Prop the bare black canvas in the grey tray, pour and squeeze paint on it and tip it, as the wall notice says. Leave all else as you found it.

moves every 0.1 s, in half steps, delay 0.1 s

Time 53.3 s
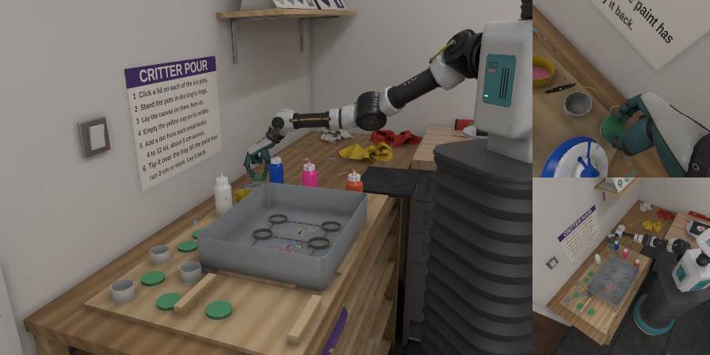C518 R486629650500600500402500522030t515525624i524570625m506570626r490540566l479539560e578569606

R501438482t500482500i500517500m500517500
R497420470t500482500m500517500
R492396458
R486380451m500504499
R482376442500498500500
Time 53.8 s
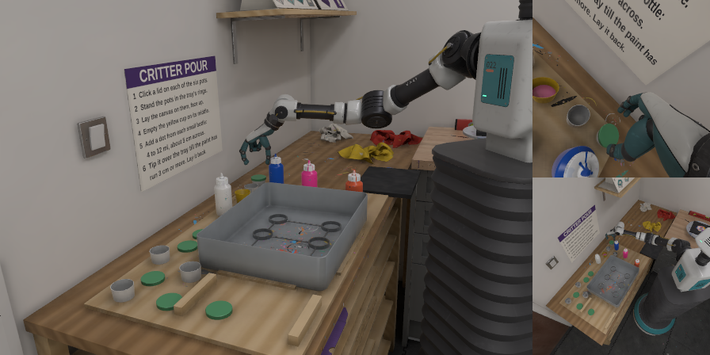C518 R484611644500600500402500522066t515506625i524587625m506588626r490540566l479539560e584567613

R477382431i500501500
R471424408
R465462391500498500500
R468490400
R476496428500498500500
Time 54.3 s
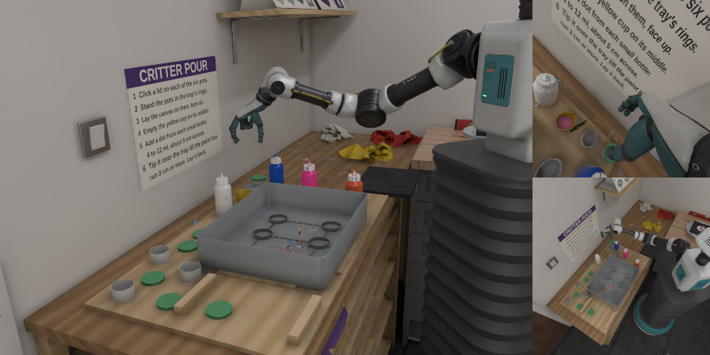C518 R478592626500600500402499521068t515505625i524588625m506588625r490540566l479539560e577568607

R490498463
hold
hold
R504496498
R503496497
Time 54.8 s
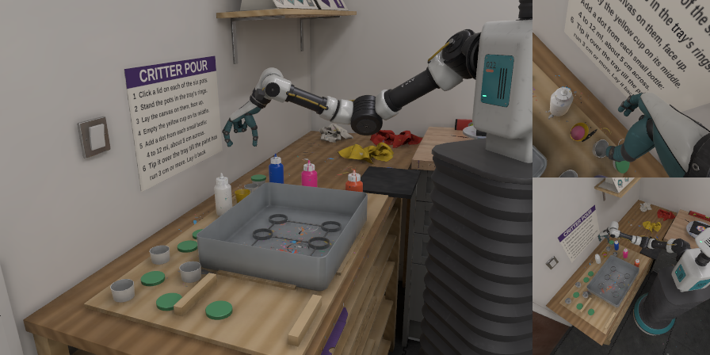C518 R475592617500600500402500520068t515505625i524588625m506588625r490540566l479539560e573570600

hold
R503498497
hold
hold
hold
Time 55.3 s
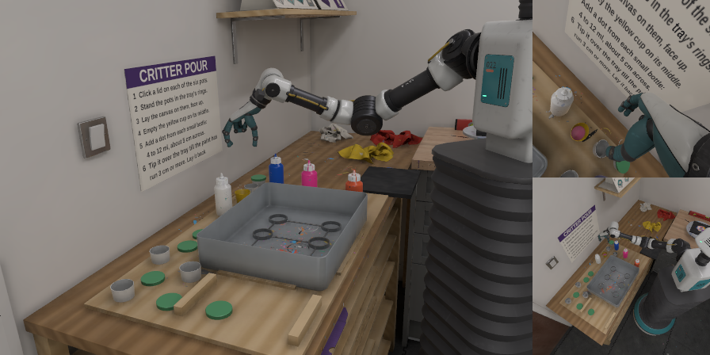C518 R474592616500600500402500520068t515505625i524588625m506588625r490540566l479539560e573570599

B503503504
B511513517
B521525532
B528534544
B530537547
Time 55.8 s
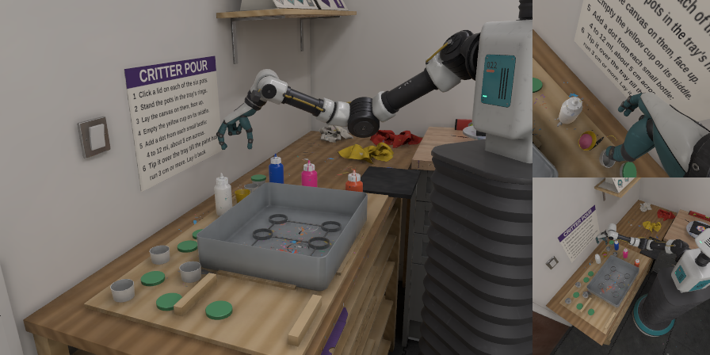C518 R468592604499600499401499515068t515505625i524588625m506588625r490540566l479539560e567571590

B527533543
B520523530
B509510514
hold
hold
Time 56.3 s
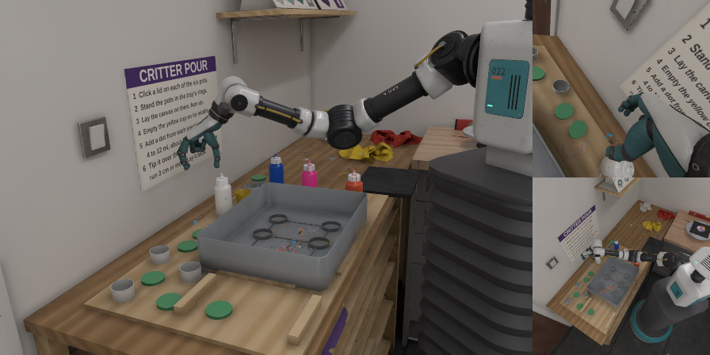C518 R449592559500600501400500502068t515505625i524588625m506588625r490540566l479539560e550570563

hold
hold
hold
hold
hold
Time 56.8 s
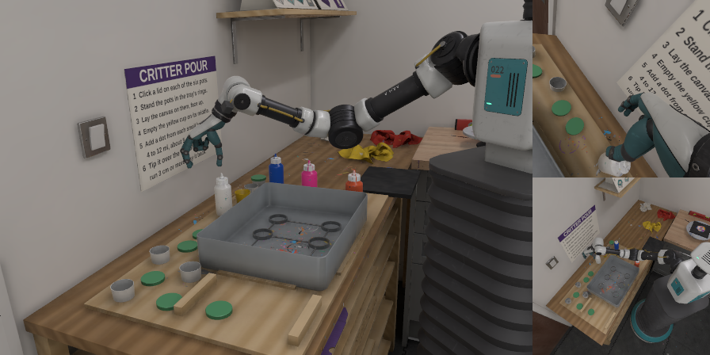C518 R450592563500600500400500503068t515505625i524588625m506588625r490540566l479539560e550571563

hold
hold
hold
R500520485
R497548470
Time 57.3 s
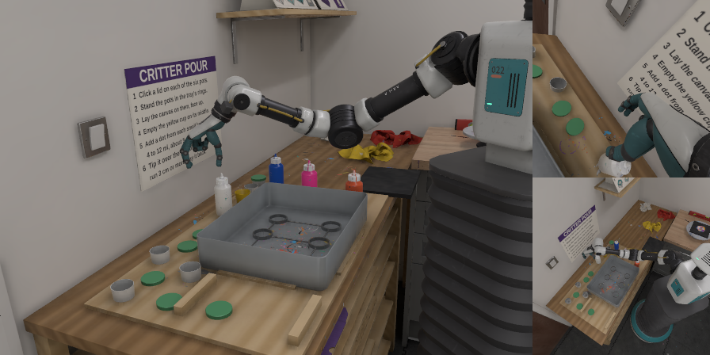C518 R450592563500600500400500503068t515505625i524588625m506588625r490540566l479539560e550571562

R495580456500498500500
R495596452
R495602450500498500500
R494596452
R495574460
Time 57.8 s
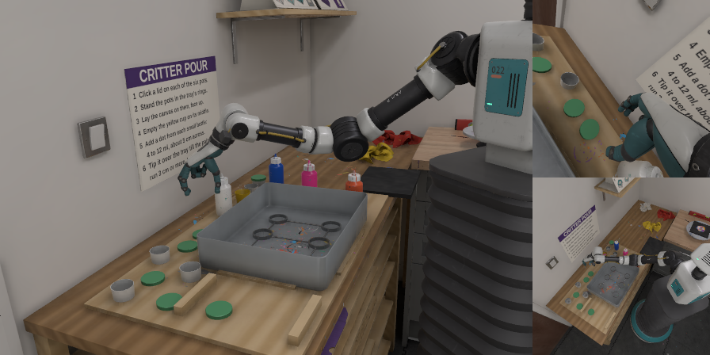C518 R448614552500600500400500501068t515505625i524588625m506588625r490540566l479539560e552579551

R498550472
R502522486
R504506494500498500500
hold
R502496499500500500500
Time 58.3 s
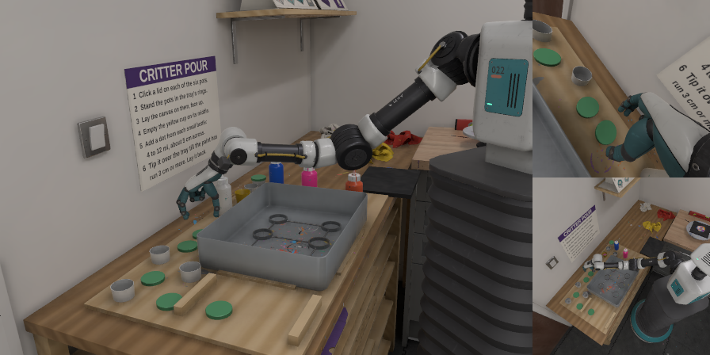C518 R447624547500600500400500501068t515505625i524588625m506588625r490540566l479539560e552581546

hold
hold
R503518501
R501540502
R501554502
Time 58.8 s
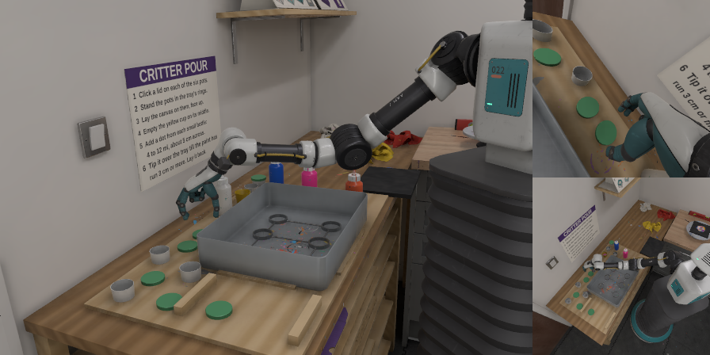C518 R447627547500600500400500501068t515505625i524588625m506588625r490540566l479539560e551581545

R500550500
R502540499
R504526498t500505500i500494500m500494500
Rt500511500i500488500m500488500
R504502500i500488500m500488500
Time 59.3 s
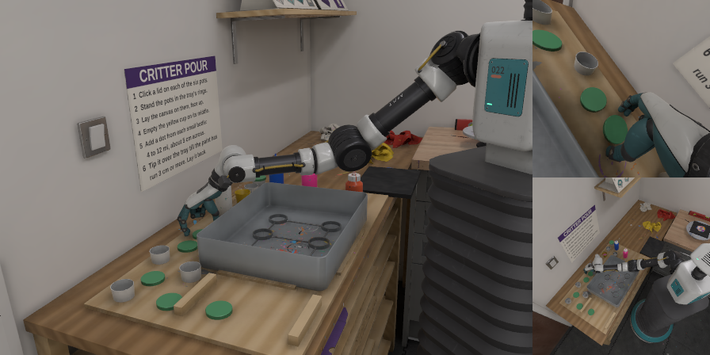C518 R446638547500600500400500501063t515507625i524586625m506586625r490540566l479539560e550580542

Rt500510500i500495500m500495500
Rt500498500
Rt500503500i500498500m500499500l500500499
R504496500t500505499i499497499m500496499r500500497l500500497
R506474504500502500500t500506499
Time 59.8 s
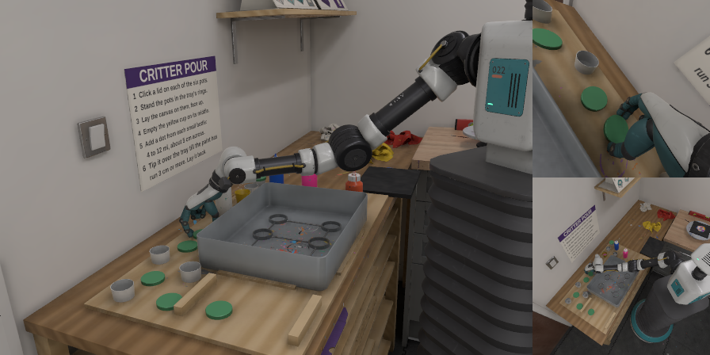C518 R446638547500600500400500501052t515511625i524579626m506579625r490540566l479539560e550580542

R509446511500504500500t500508499i499496499m500495499r500500497
R517418532501512502500i500496500r500500497l501500498
R528408556500520500500l501501498
R534402570500526500500r500500497l501501498
R534398575500528500500l500500498
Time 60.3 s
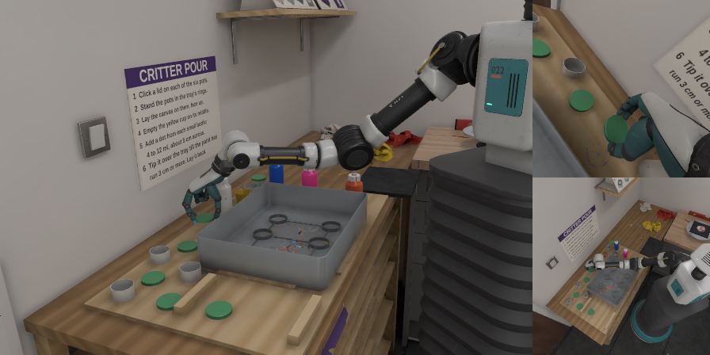C518 R449625554500600500400500509050t515512624i524578625m506578625r490540561l479540556e554582551

R535396576500528500500
R536396578500530500500r500501498l500500498
R537402580499538498500
R540414583499546498500
R539436581500556500500
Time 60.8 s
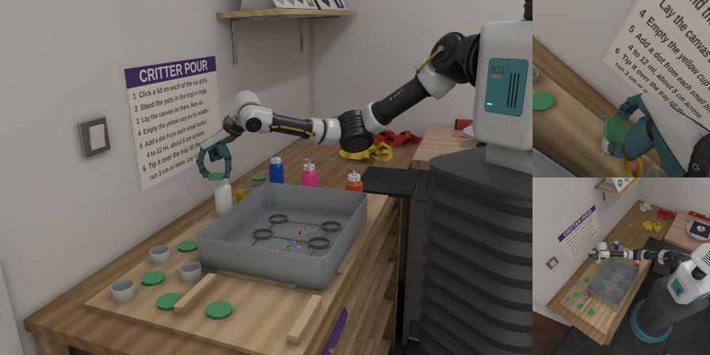C518 R458598575500600500408500539050t515512624i524578625m506578625r490541558l479540553e559572574

R537462576500560500500r499502499l500501499
R533490573499564498500
R535510576501564497500
R538536584502556499500
R543556593502548499500
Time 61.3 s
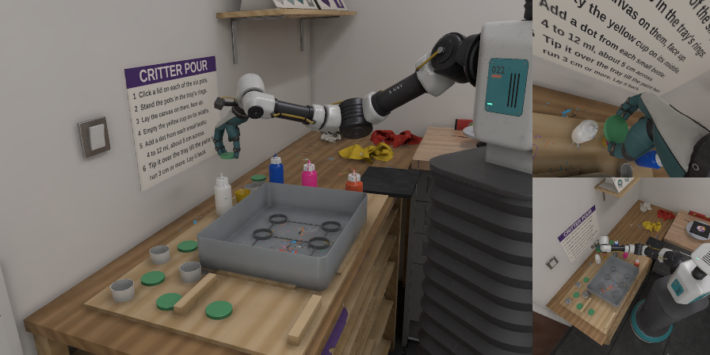C518 R467594595500600500440500580050t515512624i524578625m506578625r490542557l478541552e561568580

R544570596500536500500
R543574595500526500500
R543576588500520500500
R539572581500520500500
R531556563503516501500
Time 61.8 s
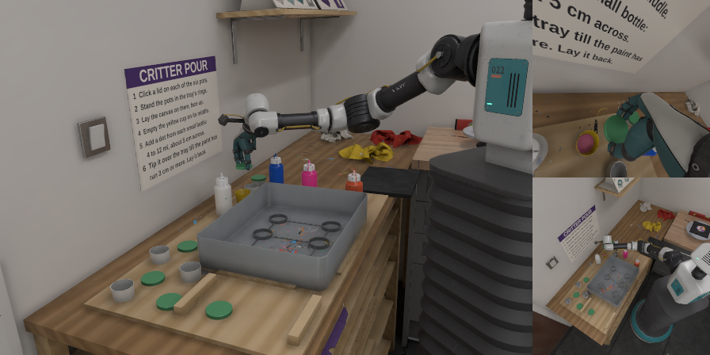C518 R476611617500600499462501593050t515512624i524578625m506578625r490542557l478541552e567566587

R522538543503510501500
R514518520
R507502506500502500500
R504496498
hold
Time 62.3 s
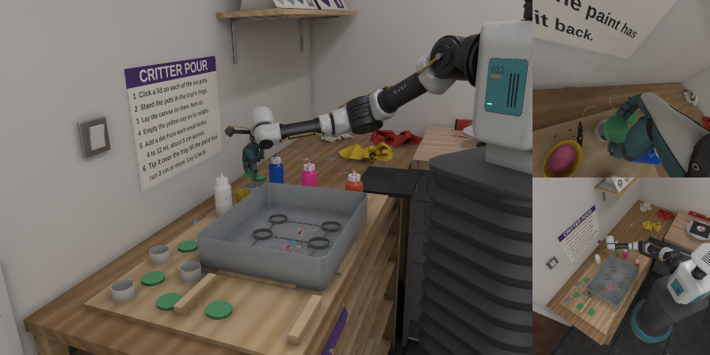C518 R480621627500600500470500595050t515512624i524578625m506578625r490542557l478541552e569567587

hold
R500508496515500504500
R499520494528500507500
R502528490528500509500
R501522493521500508500
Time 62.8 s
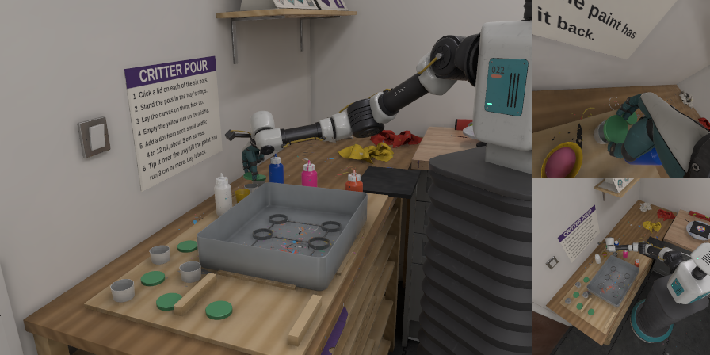C518 R480623627498600509470491595050t515512624i524578625m506578625r490542557l478541552e570571585

R503520497
R501518497
R502514499
R501510502
R500504504
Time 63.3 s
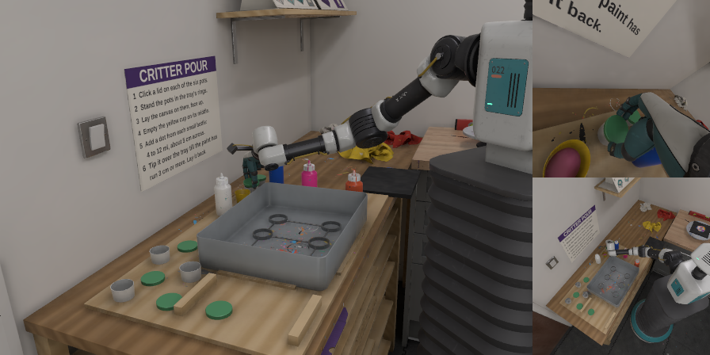C518 R480629627494598518471481594050t515512624i524578625m506578625r490542557l478541552e570576580

R500500509
R499500507490500498500
R500502504480500494500
R501500502474500492500
R503502501477500493500t500506500i500497500m500497500
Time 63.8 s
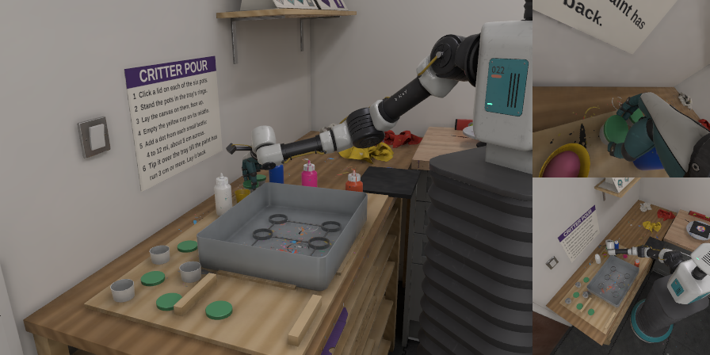C518 R479631629497600509470491595050t515512624i524578625m506578625r490542557l478541552e566574579

R503500501485500496500t500502500i500499500m500499500
Rt500499500i500501500m500501500
Rt500497500i500503500m500503500
Rt500496500i500504500m500504500
Rt500497500
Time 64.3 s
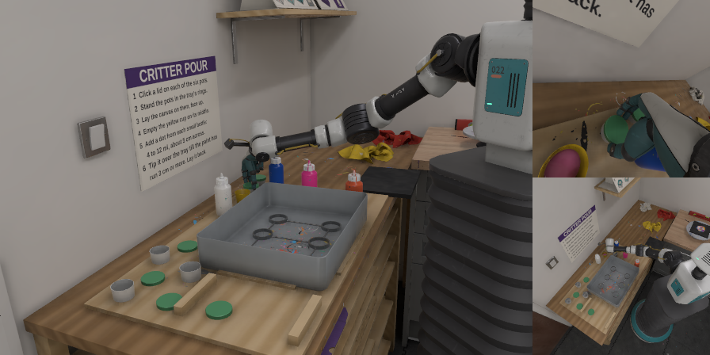C518 R479631629500600500470500595053t515510624i524579625m506579625r490542557l478541552e564573579

Rt501500500i500504500m500503500r500499502l500499502
Rt500501500m500502500r500498504l501498503
R503492497t500502500r501497504l501498505
R505482496m500501500r500499506
R505474496l500500503
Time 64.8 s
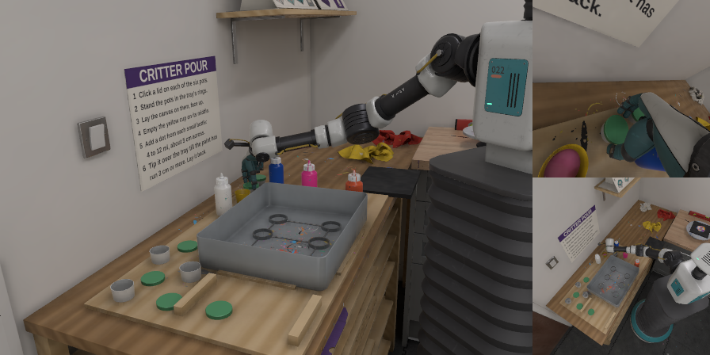C518 R479631629500600500470500595059t515509624i524584625m506583625r490540561l479539556e565572580

R505478496l500500503
Rr500500502l500500502
hold
Rt500506500i500494500m500494500
Rt500512500i500488500m500488500
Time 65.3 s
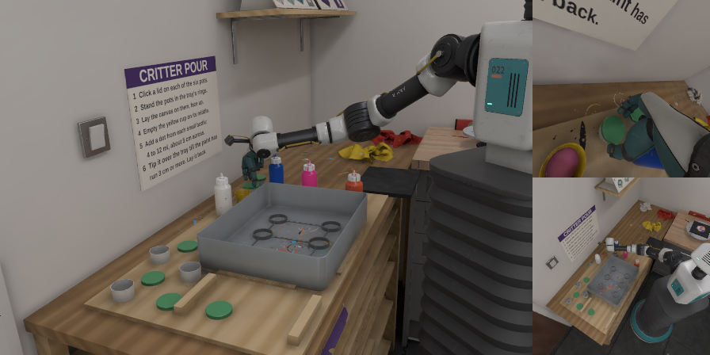C518 R479628629500600500470500595059t515510624i524584625m506583625r490540566l478539559e566572581

Rt500512500i500488500m500488500
Rt500501500i499499500m500499500
Rt500505499i499498499m500498499r500500499l500500499
Rt500503500i500497500m500497500r500500501l500500501
Rt500504500
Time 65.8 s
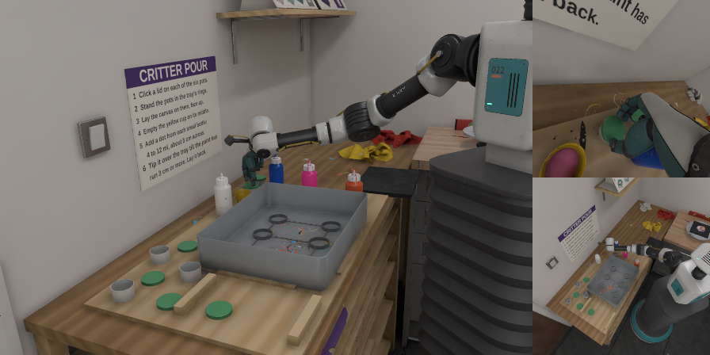C518 R479628629500600500470500595039t515520624i523574625m506574625r490540565l478539559e566572581

Rt500499500i500501500m500501500r500500501l501500501
Rt500505499i500498499m500498499r500500499l501500499
Rt500499500i500499500m500500501r500500499l501500500
Rt500504500i500496500m500497500l500500499
Rt500505500i500497500m500497500r500500497l500500498
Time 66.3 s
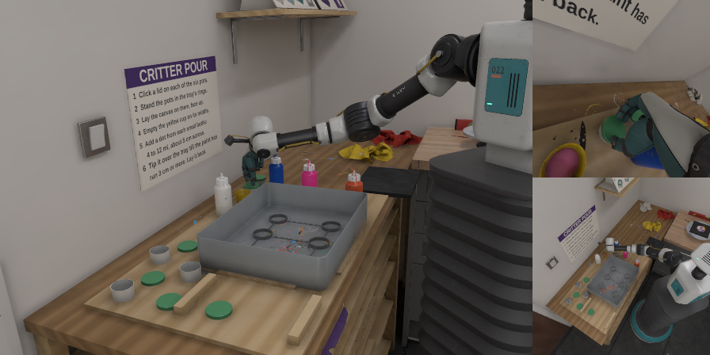C518 R479628629500600500470500595031t515524624i524570625m506570625r490540566l479539559e566572581

R504498498t501506499i500496500m500496499
R504506498t500498500i500501500m500501500r500500501l500500501
R503516497r500500502
R503522497
R505526496i500503501m500502501
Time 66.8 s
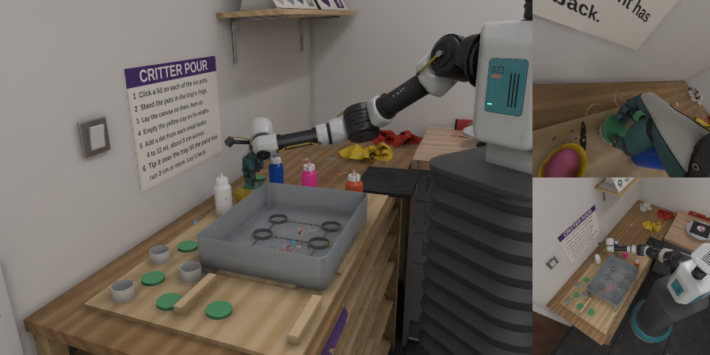C518 R479630629499600500470500595026t515527624i523567625m506568624r490540566l479539559e565572580

R505526496499500498500t500496501i500504501
R505526496m500503501
Rt500495502i501505501
hold
Rt501494502i501506501m500503502
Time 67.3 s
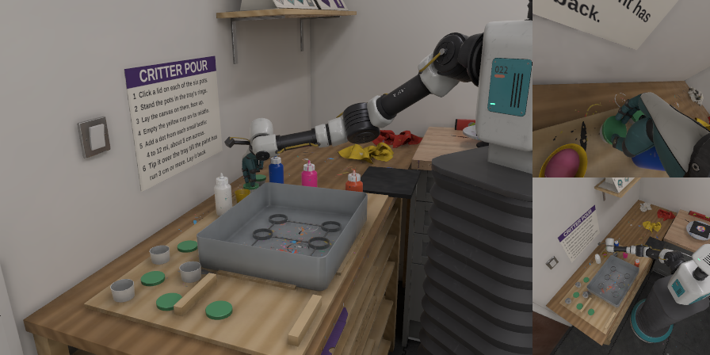C518 R479630629499600500470499595026t515526623i523567625m506569625r490540566l479539560e563572578

Rt501494502m500503502
Rt501493502i500505501
hold
Ri500499500m501504501
R507518492t501493501i500497499
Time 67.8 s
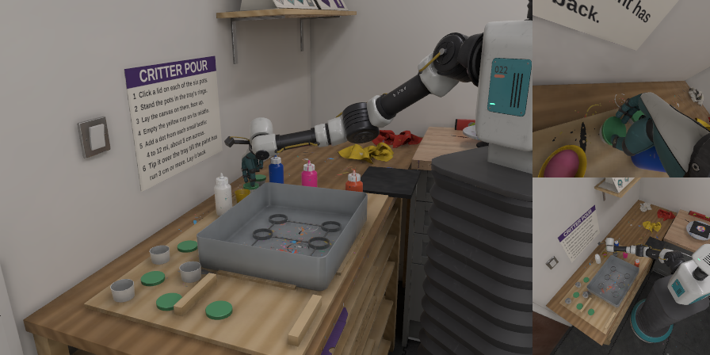C518 R479630629499600500470500595030t514526624i524574626m506569625r490540566l479539560e563572578

R507500492t501492501
R506482493i500498500m500504502
R504468494
R501448493503502501500t500489499i500511500m500512499
R497428488503506501500t500486499i500518500m500516499
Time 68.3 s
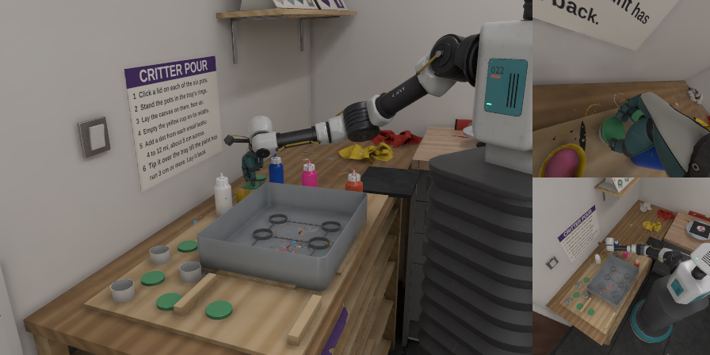C518 R479628629500600500470501595038t515518625i524570626m507573627r490540566l479539560e566571582

R492404484500510500500t500488499
R485382481500514500500t500494500
R482368480500516500500
R481366478499516498500
R486380480499514498500
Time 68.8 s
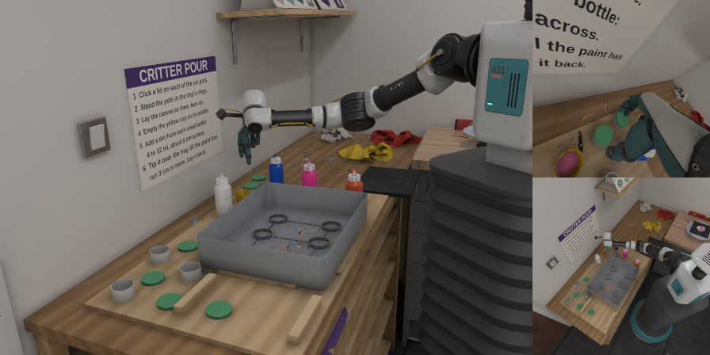C518 R476604625499600500479499598068t515505625i524588626m507589626r490540566l479539560e562564584

R490410483500510500500
R497444488500506500500
R500474496500504500500
R504492498
hold
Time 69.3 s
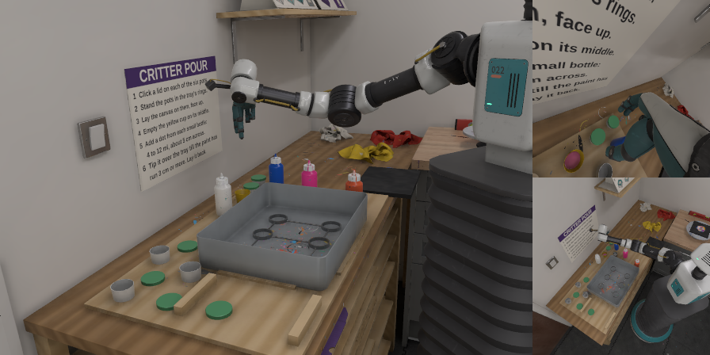C518 R473584622500600500487500599068t515505625i524588626m507589626r490540566l479539560e553559578

hold
B501501500
B504503502
B511508506
B520513510
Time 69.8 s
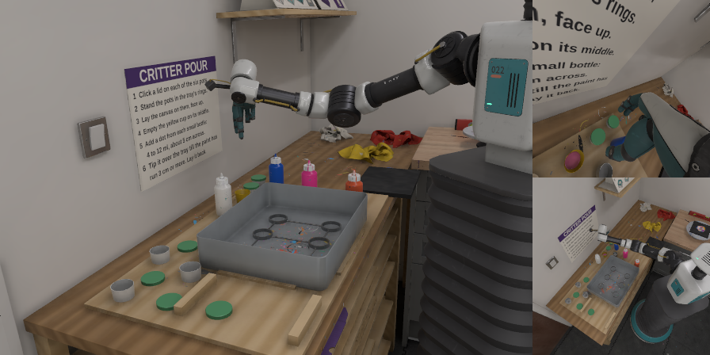C518 R473584622500600500487500599068t515505625i524588626m507589626r490540566l479539560e553559578

B528519513
B535524516
B540528519
B544530521
B545531522
